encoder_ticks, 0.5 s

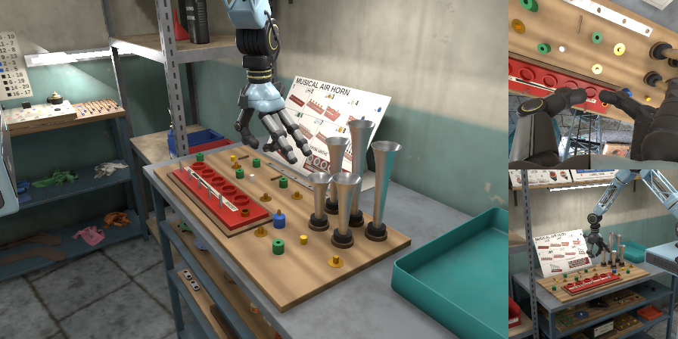R joints -3 47 15 102 -19 35 105, 704 167 164, -1 0 -100, 26 -97 0, 18, tips 0 -22 158, 30 124 157, 0 19 160, -30 124 157. Torso joints 709. Base. Camera 210 -593 523, 48 77 -42, 84 -54 -4
2013,2578,2221,3212,1826,2441,3241,18,0,-22,158,30,124,157,0,19,160,-30,124,157,709,0,0,2048

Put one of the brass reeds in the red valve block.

2028,2687,2221,3188,1738,2364,3148,18,0,-22,158,30,125,157,0,20,160,-30,125,157,708,0,0,2048
